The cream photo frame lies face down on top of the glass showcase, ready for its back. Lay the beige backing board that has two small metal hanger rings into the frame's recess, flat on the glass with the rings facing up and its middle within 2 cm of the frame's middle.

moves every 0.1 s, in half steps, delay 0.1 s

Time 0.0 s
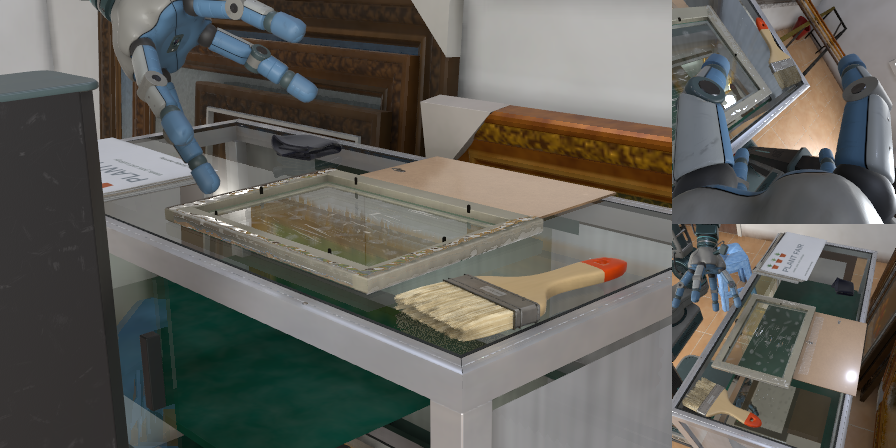C516 R480538482568560458445504416160t500407658i593500658m500593658r407500658e376503487

hold
Ri503500499r497500499
Ri511500495r489500495
Ri518500490r482500490
Ri523500486r477500486
Ri515500490r485500490
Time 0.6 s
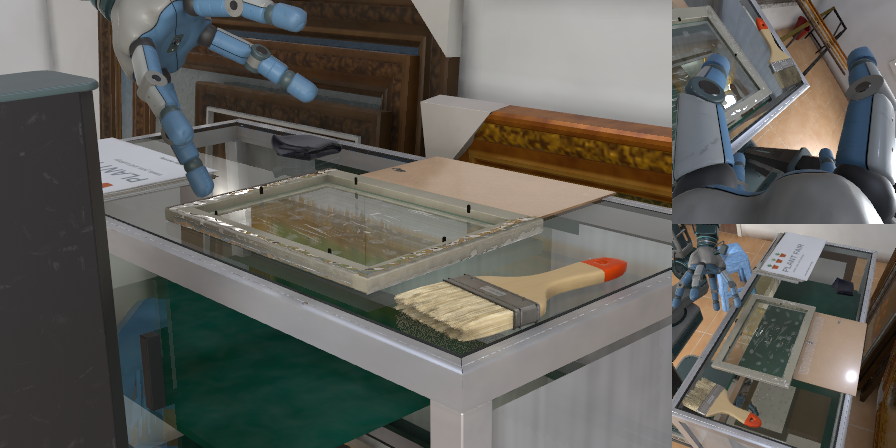C516 R480538482568560458445504416160t500407658i605500652m500593658r395500652e376503487

Ri513500490r487500490
Ri509500492r491500492
hold
Rt500501500m500499500
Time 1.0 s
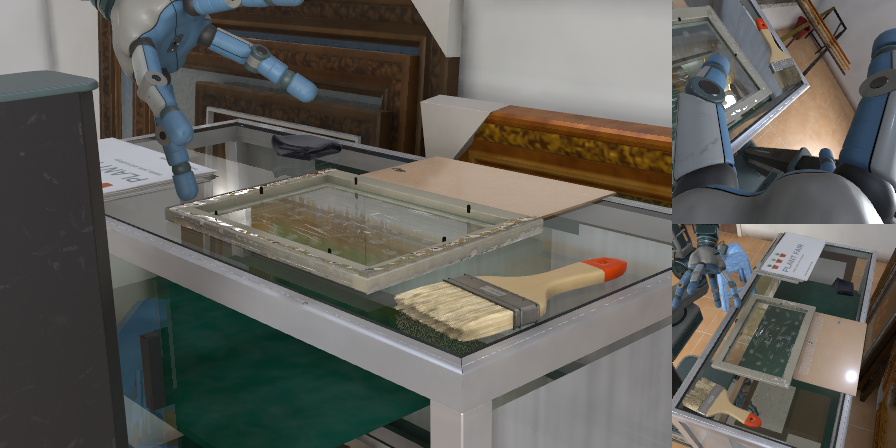C516 R480538482568560458445504416160t500407658i622500640m500593658r378500640e376503487

R502500504500496500500t500512500m500488500
R507500511498492502500
R519500524499484506500t500511499m500489499
R531502541497472508500t500510499m500490499
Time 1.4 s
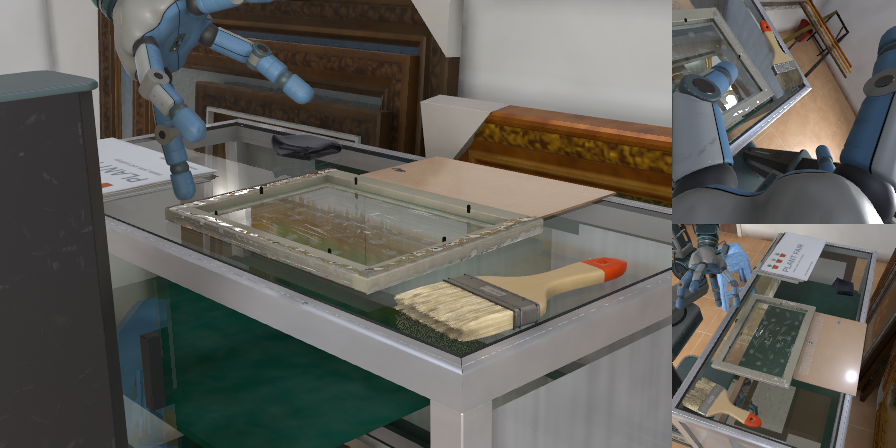C516 R482538484569561461449503414146t500418658i624500638m500583658r376500638e376503487

R538504548497466510500t500511500m500489500
R536504550497464510500t500513500m500488500
R538506550497462510500t500513500m500488500
R538508548499462510500t500512500m500488500
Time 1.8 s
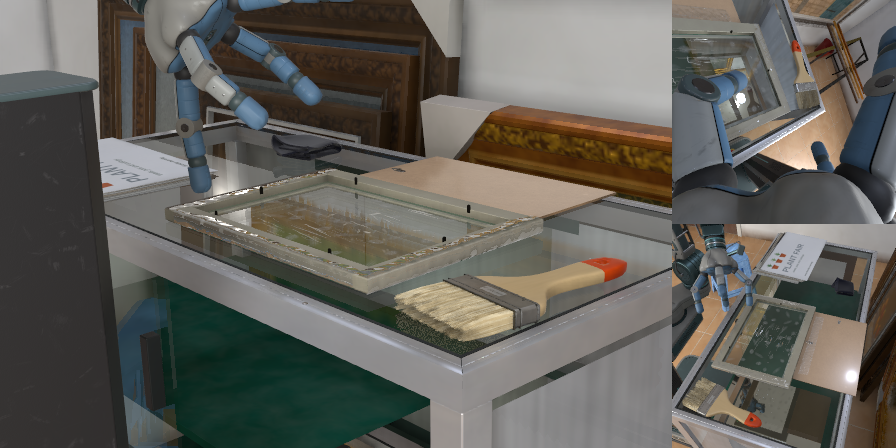C516 R489539495572565477471497404120t500432657i624500638m500571658r376500638e379503488

R535510546499464512500t500512500m500488500
R535512546497464512500t500512500m500488500
R535512546497462510500t500512500m500488500
R535514546499462510500t500512500m500488500
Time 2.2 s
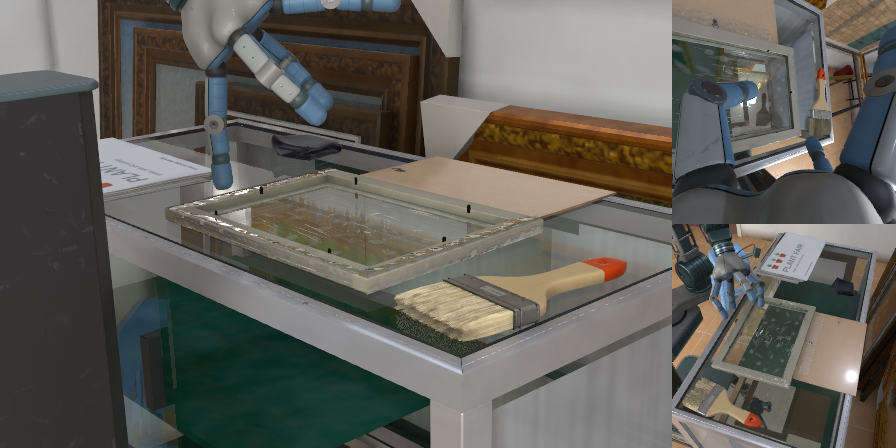C516 R497542505570571494498493400091t500447657i624500638m500557658r376500638e383504491

R535516544499464510500t500512500m500488500
R535518544499464510500t500512500m500488500
R533516541497464512500t500512500m500488500
R528514537498464516500t500512500m500487500
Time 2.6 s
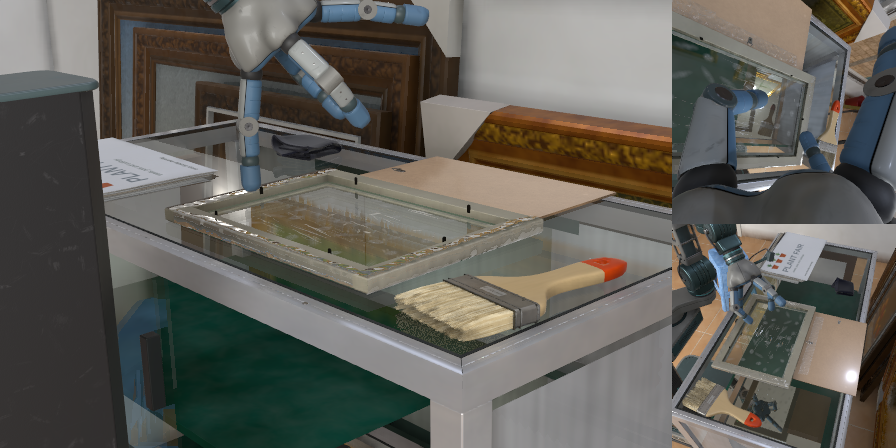C516 R504546516563577510525492404062t500462657i624500638m500543658r376500638e392503493

R528516533496466519500t500512500m500487500
R525516529494468521500t500512500m500487500
R526516531492470521500t500512500m500487500
R528516533492472521500t500505500m500487500
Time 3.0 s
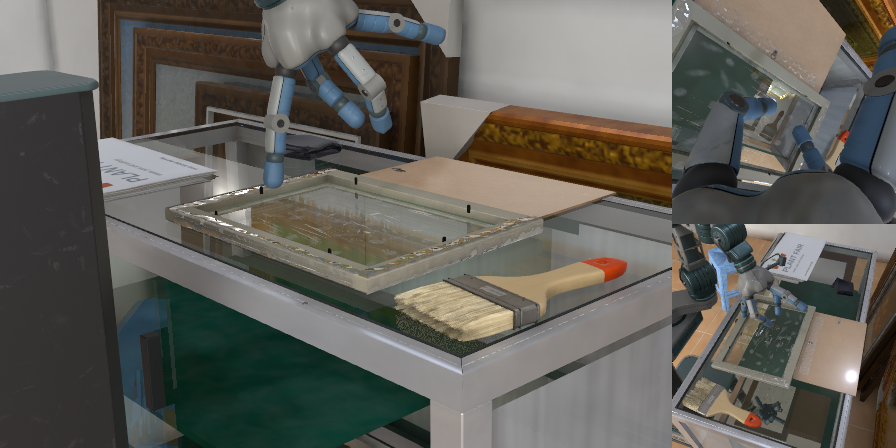C516 R510549523548586520549493413032t500476658i624500638m500528658r376500638e407502494

R532522539491474523500t500505500m500494500
R537530544489480525500m500494500
R542538556485488528500t500505498i500500501m500495497r500500501
R547546563481494530500t500509496i498500502m500488494r502500502
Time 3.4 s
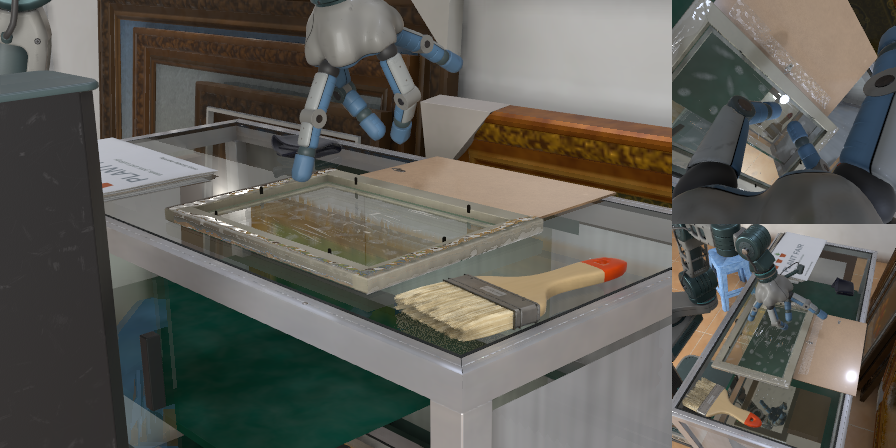C516 R516555532528594519564496423017t500483658i624500638m500519658r376500638e428504496

R540542554485498526500t500500501i500500501m500499500r500500501
R526528533492500515500t500497502
R512514517495502509500i501500499r499500499
R508512515495500507500
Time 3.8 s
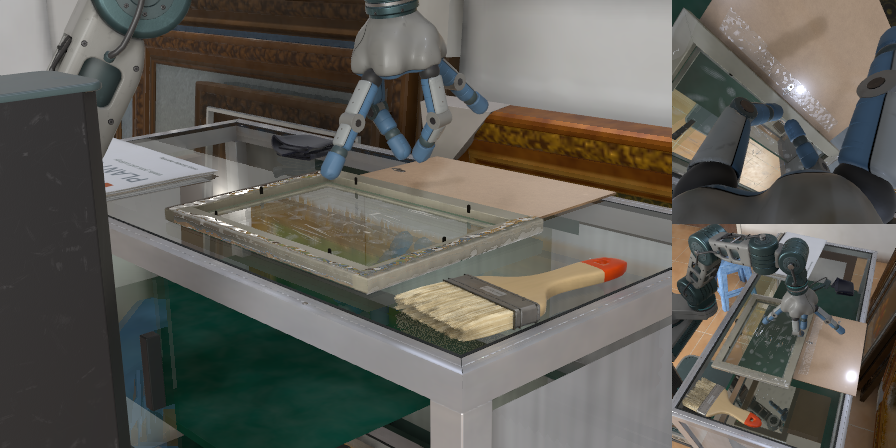C516 R523562541512599508565499424012t500484658i624500638m500515657r376500638e453511502

R516514514495500507500e551508484
R516514514495500509500e556508476
R509514509495500509500e548516481
R504516514495498509500e536526502
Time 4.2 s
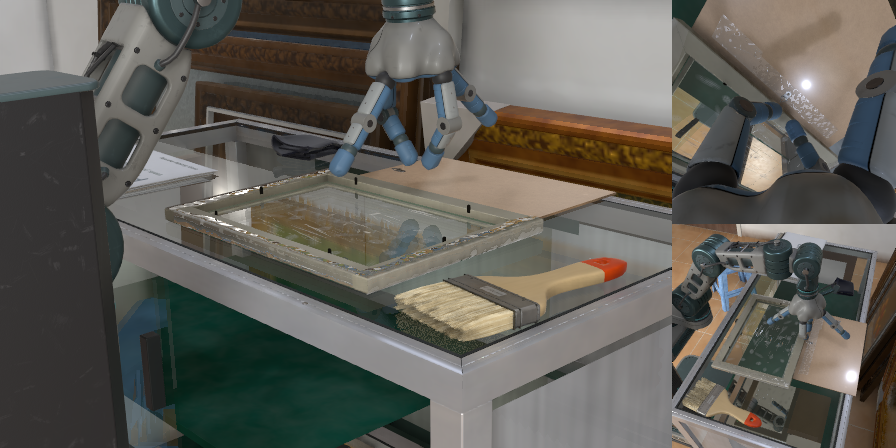C516 R526565544506600504565499424014t500483658i624500638m500516657r376500638e465514500

R502514516497498506500e526528517
R503510512497500506500e516524520
R503506506e512516515
hold
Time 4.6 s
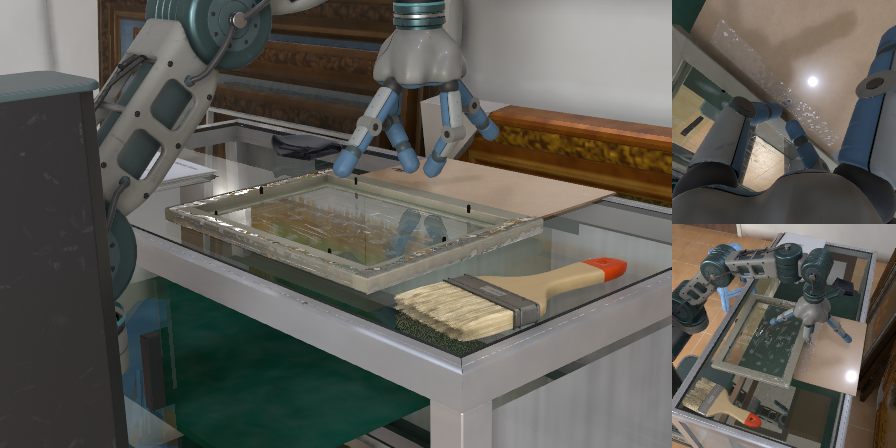C516 R527567546500600501565500424014t500483658i624500638m500516657r376500638e471520502

hold
hold
hold
R500512502
R502524502
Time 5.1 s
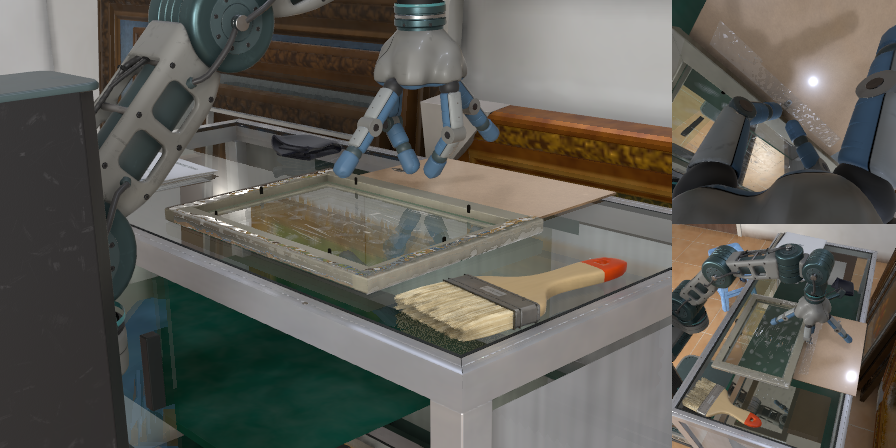C516 R527568546500600501565500424014t500483658i624500638m500516657r376500638e472520503

R502528500498500500500
R500526498
R493518493e505492475
R487508487e506490461
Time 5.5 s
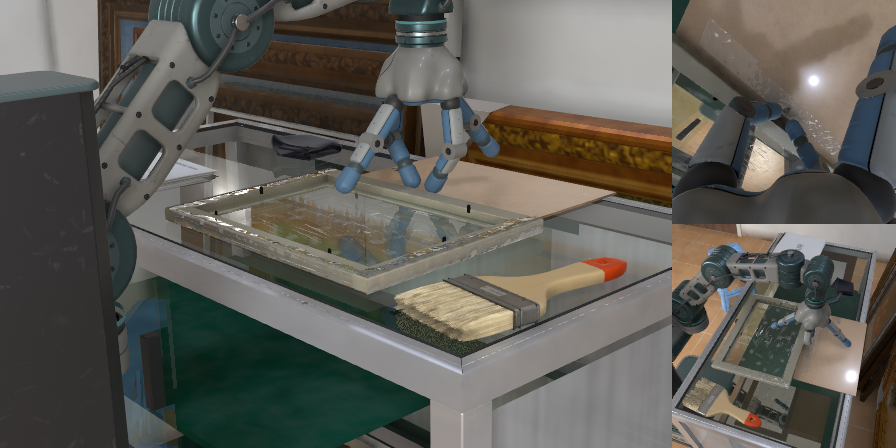C516 R527573546500600500565500424014t500483658i624500638m500516657r376500638e472520502

R482504482e505492459
R480504484e502494466
R491504495e497494490
R507502505t500501499e492494517
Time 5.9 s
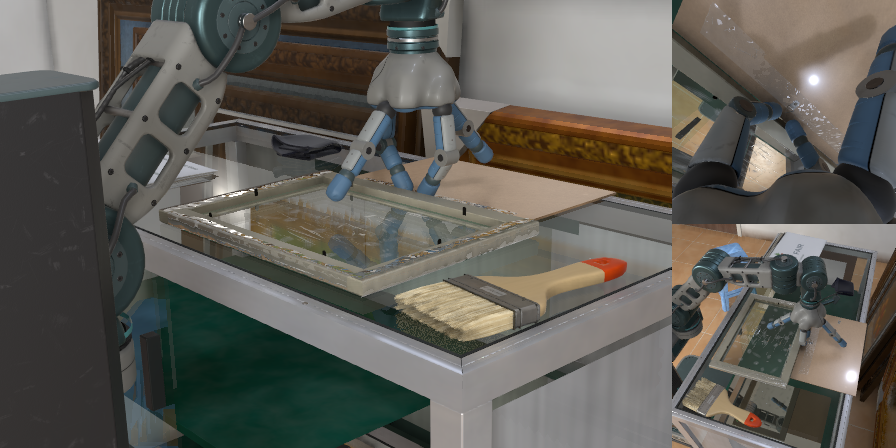C516 R524574544501600500565499424014t500483658i624500638m500516657r376500638e474519494

R511502513e489496531
R511500513e491502531
R509502507e500506516
R504504504e508506499
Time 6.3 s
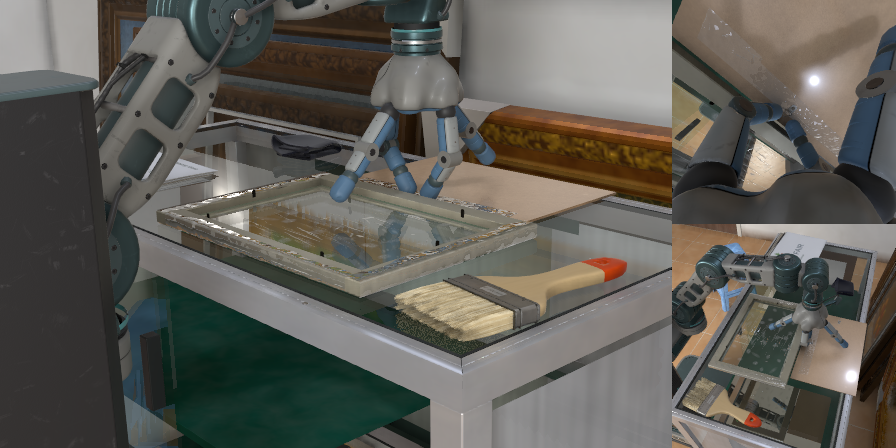C516 R526575545500600500565500424013t500484657i624500638m500516657r376500638e472519499

R502506502e513508490
R500508502t500499501e513508489
Re507506491
hold
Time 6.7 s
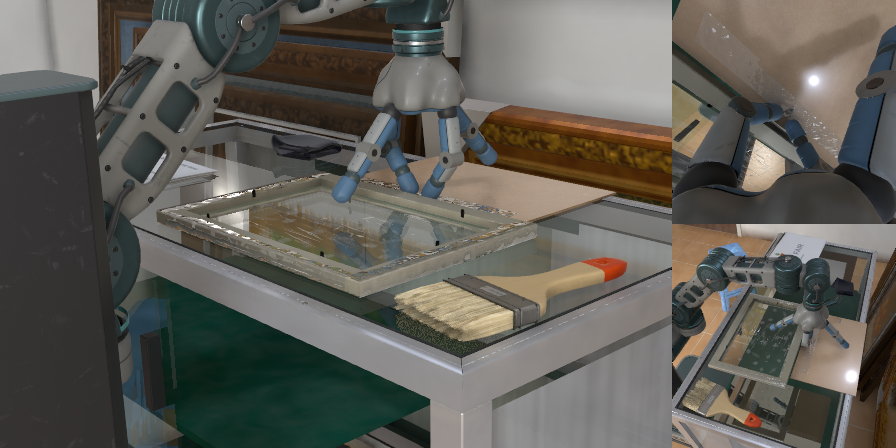C516 R526575546500600500565500424012t500484657i624500638m500516657r376500638e474520498

R502508500m500501501
Rt500498501m500502501
hold
Rt500503501m500497501
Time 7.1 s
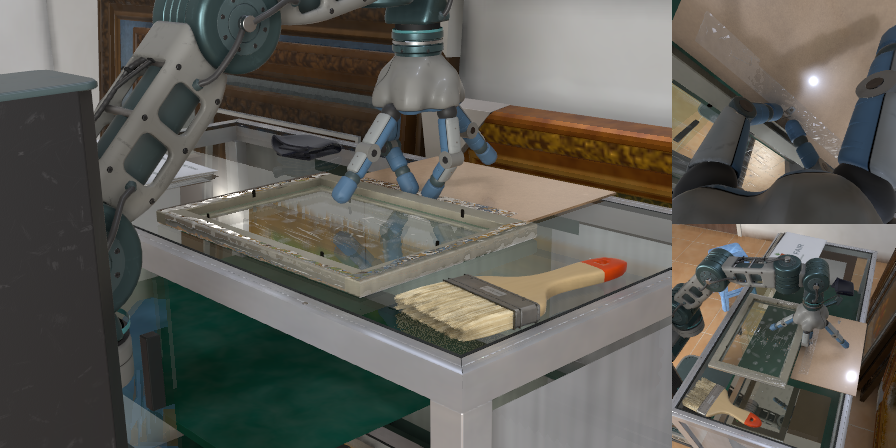C516 R526575546501600500565500424012t500485657i624500638m500516657r376500638e474520497

Rt500504501m500496501
hold
R502510502t500505500m500495500
Rt500506500m500494500
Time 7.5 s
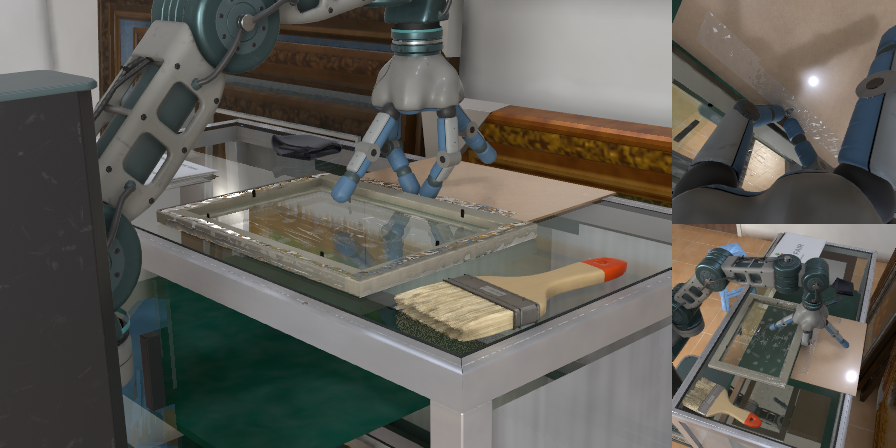C516 R526575546501600500565500424005t500488658i624500638m500512658r376500638e473520497

hold
Rt500501499m500498499
Rt500510494i498500502m500484491r502500502
Rt500519488i495500504m500472481r505500504
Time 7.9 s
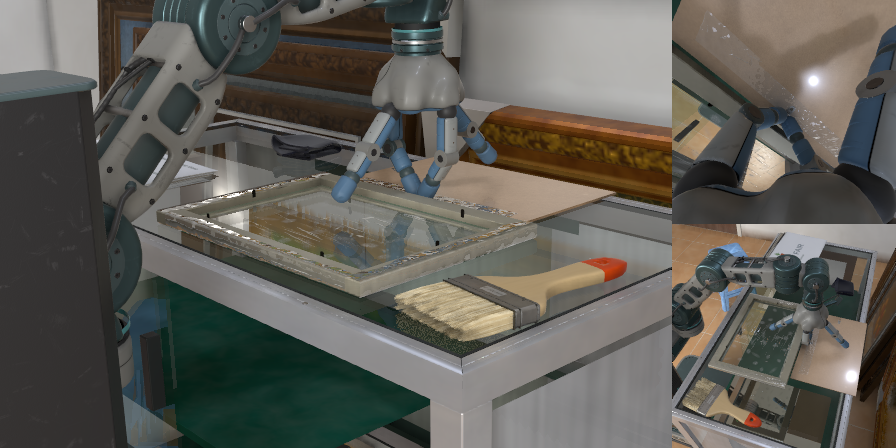C516 R526575546501600500565500424000t500492657i624500638m500509658r376500638e474520497

Rt500525484i493500506m500465473r507500506
Ri493500506r507500506
R502504502i493500505r507500505e495496509
R502498502t500524483i493500505r507500505e486492516
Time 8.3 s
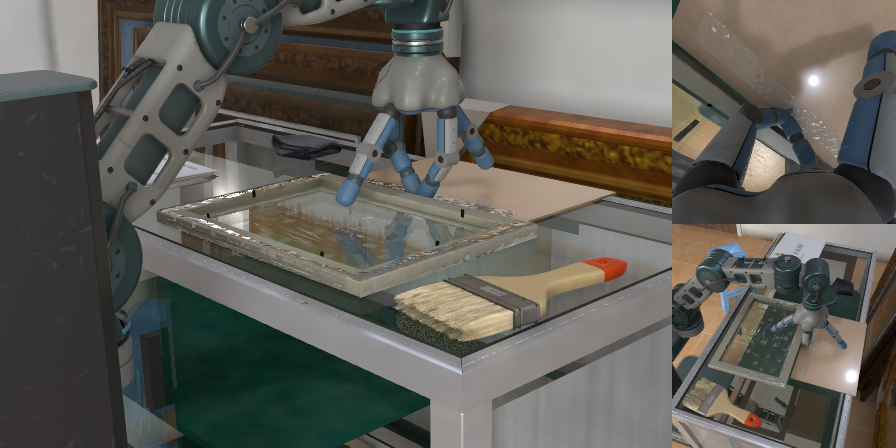C516 R526575546500600500565500424000t500493657i617500644m500508657r383500644e474520497

R504490504i493500505r507500505e479492525
R502478502i493500505r507500505e475492531
R498468502i493500505r507500505e485498524
R498464502i493500504m500464472r507500504
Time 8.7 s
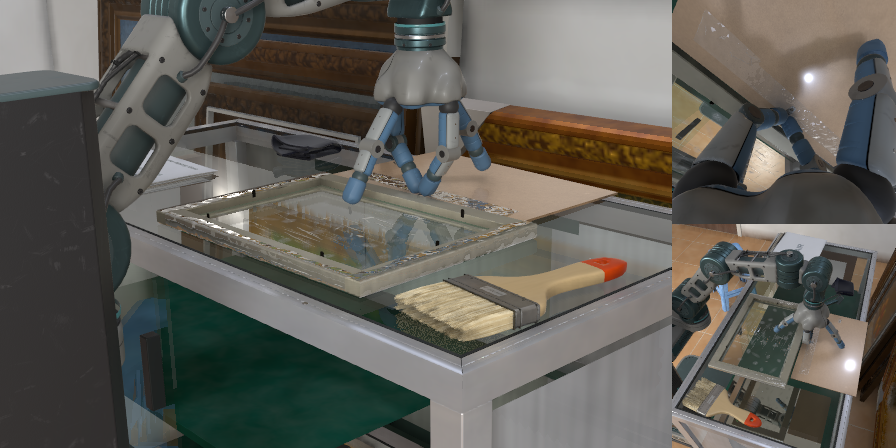C516 R526572546500600500565500424000t500493657i609500650m500509658r391500650e469518503

R504470500
R502478500
R498486500i496500502r504500502
hold
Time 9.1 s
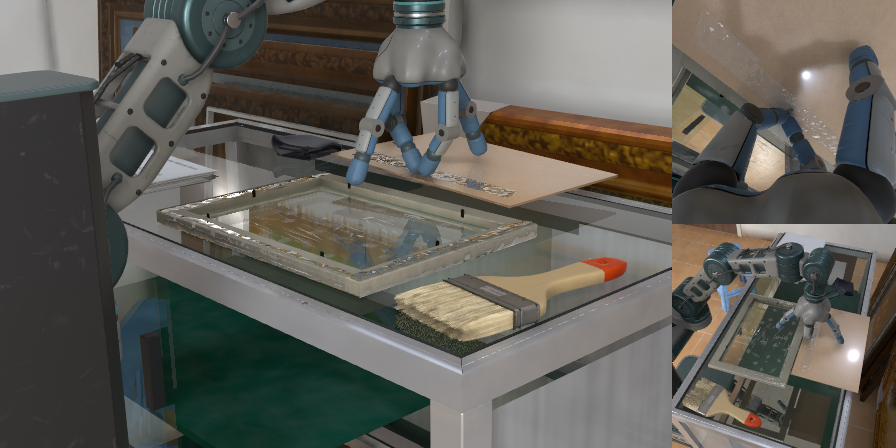C516 R526567546500600500565500424000t500493657i603500653m500509658r397500653e470520505

Ri496500502r504500502
hold
hold
R495498492502500498500i497500501r502500501
R486496485502500496500
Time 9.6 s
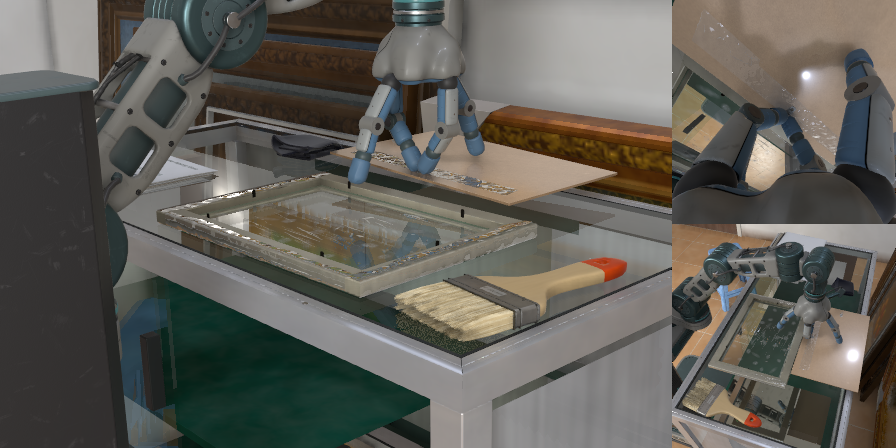C516 R526566546500600499565500424000t500493657i599500655m500509658r401500655e470520505

R475492475
R466492468500500496500e476470462
R460492462499500494500e479480472
R453496455501500494500e474488487
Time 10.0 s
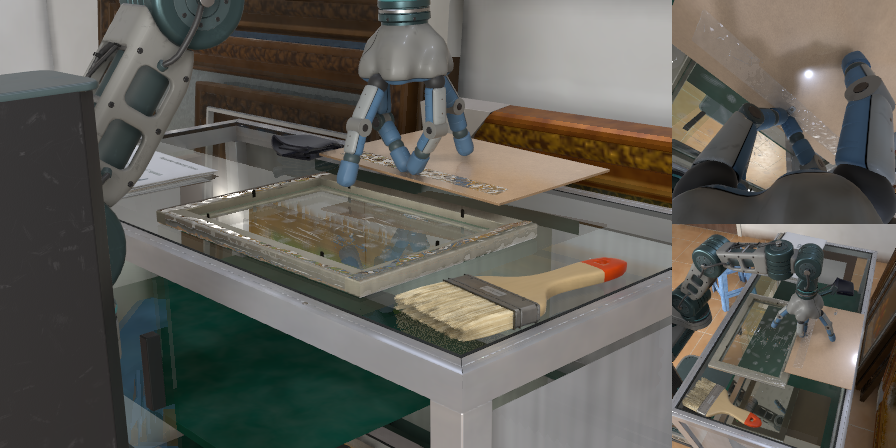C516 R522565541503600499565498424000t500493657i597500656m500509658r402500656e465514499

R447498454502500496500
R453500455500500498500
R461502458e466500504
R464502464498500498500e451502512
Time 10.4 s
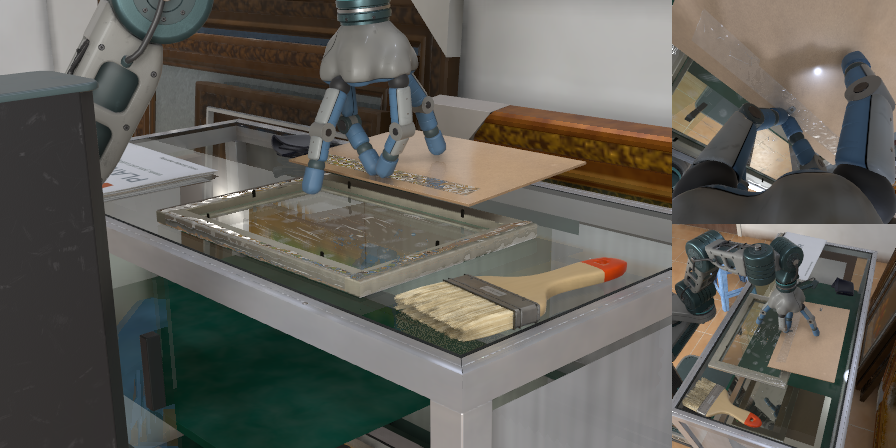C516 R512564532507600500565495424000t500493657i597500656m500509658r402500656e459512497

R462500466e439506513
R457500459500500496500e430506504
R452500451500502496500e429512496
R446502446498502496500e426510488
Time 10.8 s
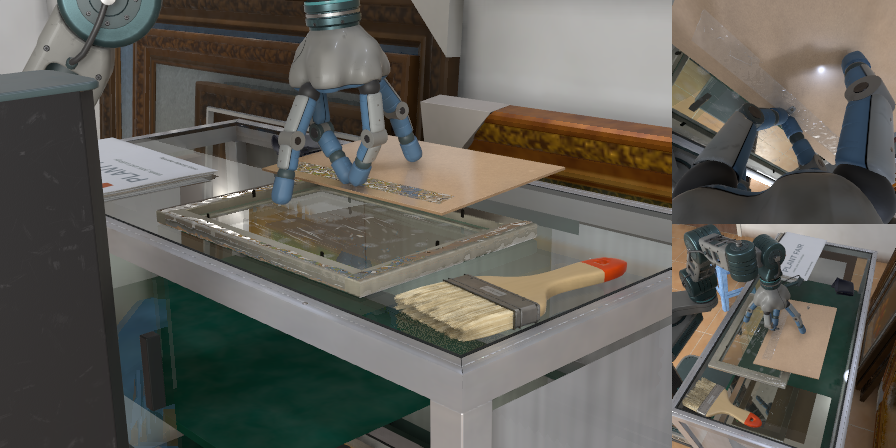C516 R504564524509600500565494424000t500493657i597500656m500509658r402500656e447513499

R441504440498500496500e423512476
R443508438e428514470
R450510445e442510468
R461512458e454512471
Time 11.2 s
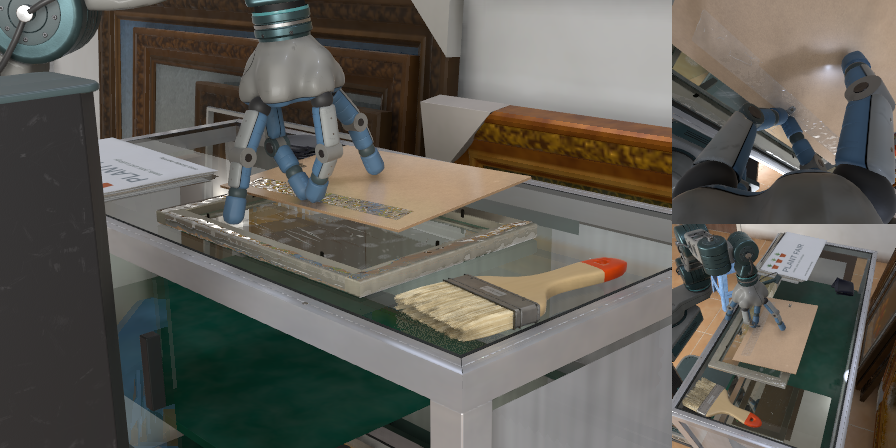C516 R492565512511599500565492424000t500493657i597500656m500509658r402500656e431516494

R477512472e471512479
R486508483
hold
hold
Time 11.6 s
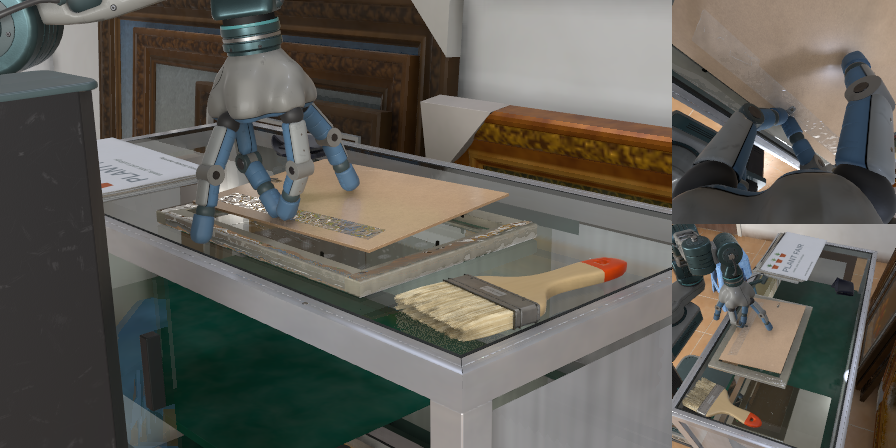C516 R486568505511599499565492424000t500493657i597500656m500509658r402500656e424518490

hold
R498504500
R498510500498500500500
R498514502
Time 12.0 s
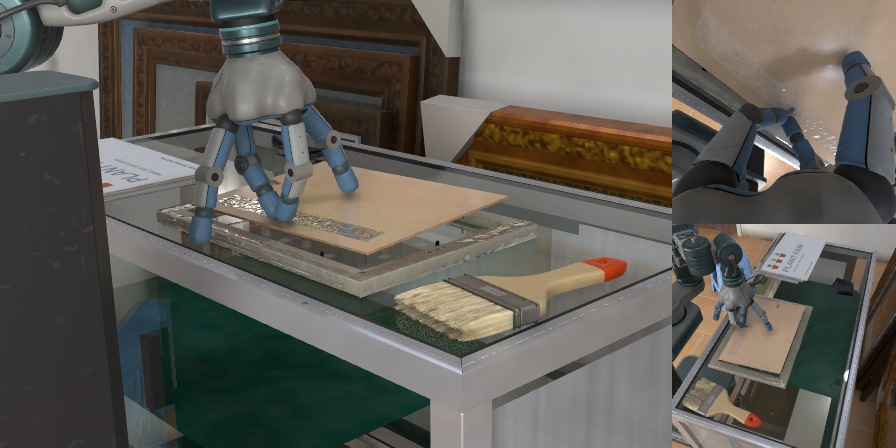C516 R486569505511599499564492424000t500493657i597500656m500509658r402500656e424519489

R500512502e493516495
R496508500e485510492
R490502499
R492502501502500500500
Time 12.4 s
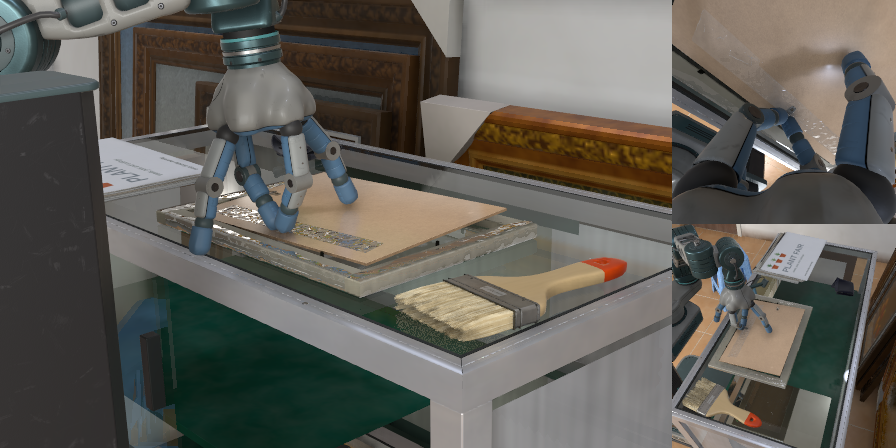C516 R485571505510599498565492424000t500493657i597500656m500509658r402500656e423521489

R496502500
R498504500502500502500
R500504500502500504500e496496498
R502504500501500506500e496494502
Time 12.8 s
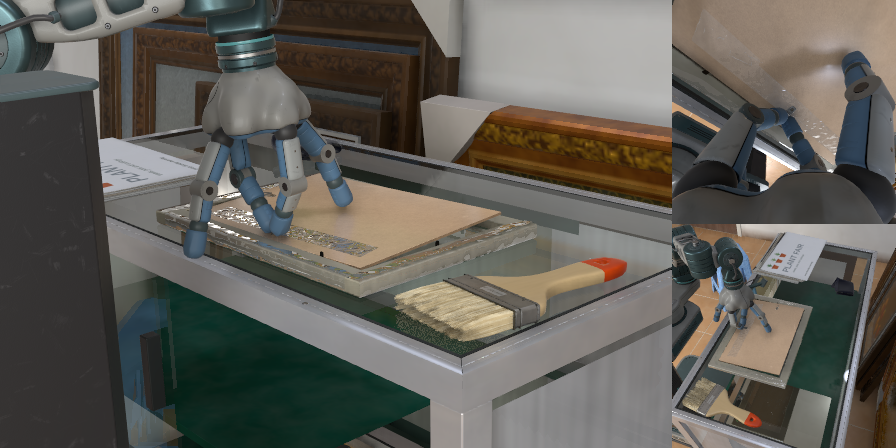C516 R484572505510600499565493424000t500493657i597500656m500509658r402500656e422522488

R502502500499500506500
R502502502496500504500
R504502502494500505500
hold
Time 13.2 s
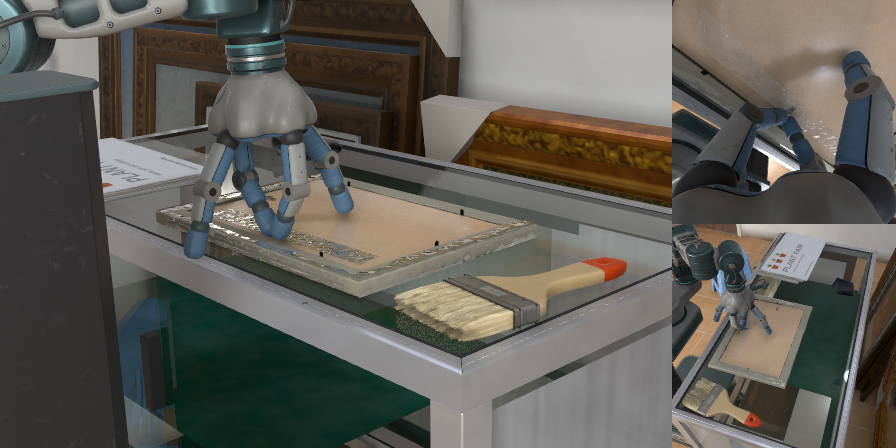C516 R484573505505600498565495424000t500493657i597500656m500509658r402500656e423520489

hold
hold
R500500500500500500500t500523484i501500500m500465472
Rt500511491i508500496m500478483r494500497
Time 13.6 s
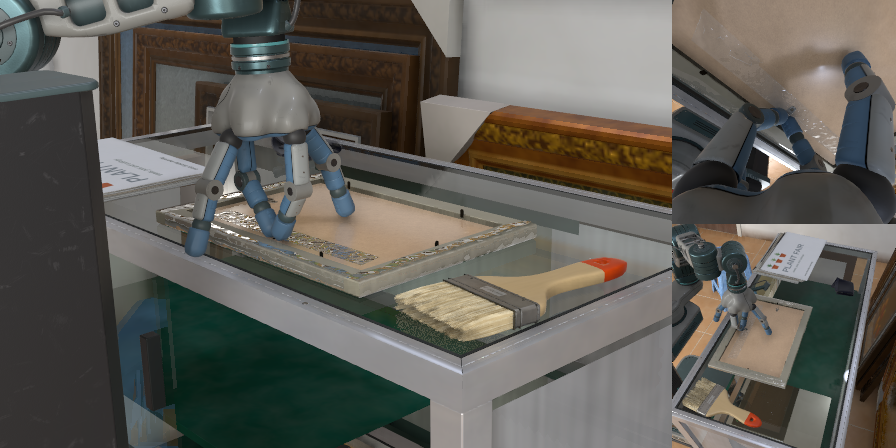C516 R484573505504600496565495424000t500493657i597500656m500509658r402500656e424520490

Rt500489499i515500492m500507497r485500491
Rt500473501i520500488m500529500r476500484
Rt500469502i518500488m500530501
Rt500481501i513500490m500527502r487500489
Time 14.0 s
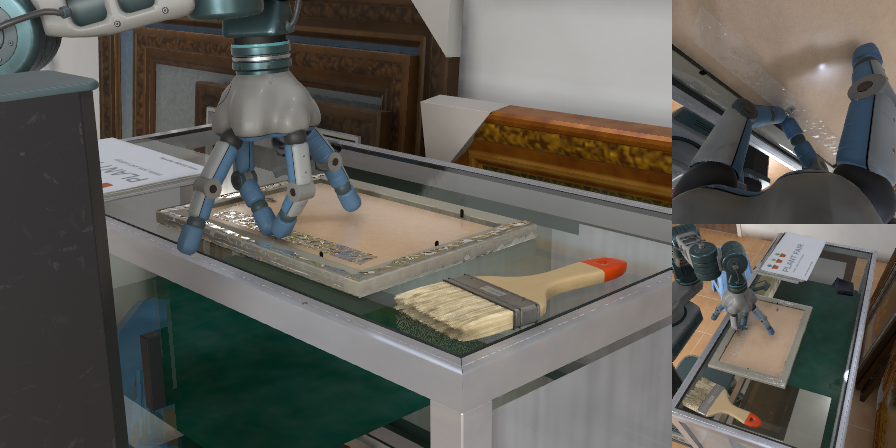C516 R485573505503600496565495424011t500484656i610500650m500514655r389500649e424520490

Rt500483500i508500493m500512500
Rt500488500i505500495
Rt500488501m500501500
hold
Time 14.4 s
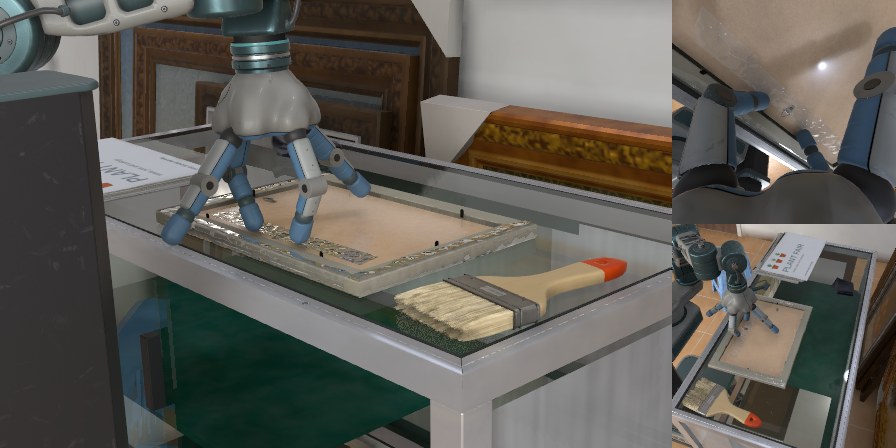C516 R485573505504600496565495424060t500460656i623500639m500539657r377500639e424520490

hold
Rt500497501
Rt500498501
Rt500499502
Rt500500502
hold
